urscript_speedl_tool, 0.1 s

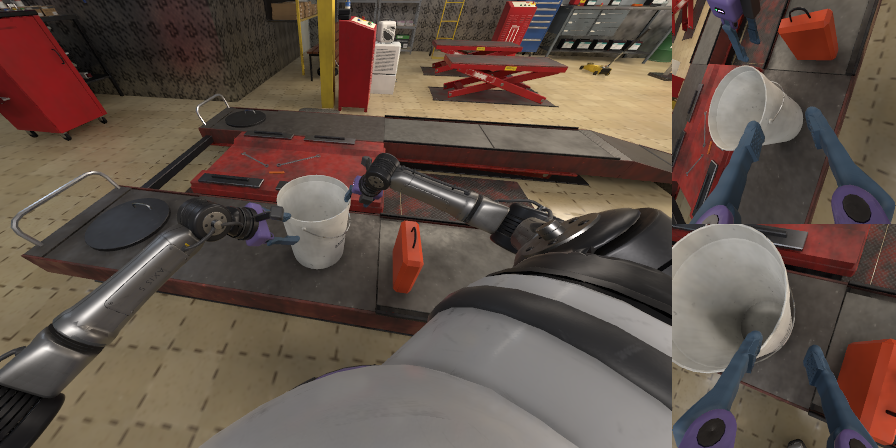R 72 492 583, -21 84 49, 96 28 -7, 53. L -123 425 390, 53 68 51, 39 34 -85, 52. Camera 862, 0 72 69, 100 0 0

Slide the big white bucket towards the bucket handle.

speedl(in_tool([-0.008, -0.002, 0.057, 0.11, 0.04, 0.00]), a=5) # right
rq_move(120) # right
speedl(in_tool([0.000, 0.000, 0.000, 0.00, 0.00, 0.00]), a=5) # left
rq_move(121) # left
